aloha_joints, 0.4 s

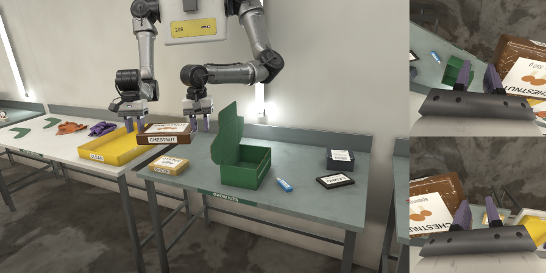R joints 20 -1 -10 94 1 -107 12, 524 -164 391, 12 0 -99, -3 -100 0, 31. L joints 44 16 -58 83 42 -98 50, 531 76 394, 2 4 -100, -2 -100 -4, 31. Torso joints 742. Base. Camera 1422 249 710, -92 -17 -36, -14 99 -9
[0.775, 0.279, -1.013, 1.457, 0.740, -1.709, 0.880, 0.33, 0.357, -0.024, -0.175, 1.634, 0.016, -1.875, 0.214, 0.33, 0.742, 0.000, 0.000, 0.000]

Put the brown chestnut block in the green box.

[0.919, 0.224, -0.964, 1.174, 0.828, -1.668, 0.639, 0.37, 0.558, -0.099, -0.175, 1.396, -0.009, -1.873, 0.281, 0.37, 0.742, 0.000, 0.000, 0.000]
